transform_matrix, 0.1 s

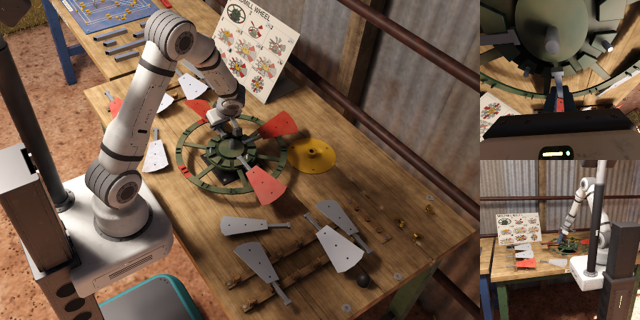R 489 206 100, -1 45 -89, -100 -1 0, 11. Base. Camera -102 -830 1202, 38 57 -73, 84 -53 2
matrix: 0.005 -1.000 -0.006 0.489 -0.892 -0.008 0.453 0.206 -0.453 0.003 -0.892 0.100; gripper: 0.011
base: 0.000 0.000 0.000

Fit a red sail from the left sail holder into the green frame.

matrix: 0.005 -1.000 -0.005 0.489 -0.891 -0.007 0.454 0.207 -0.454 0.002 -0.891 0.094; gripper: 0.000
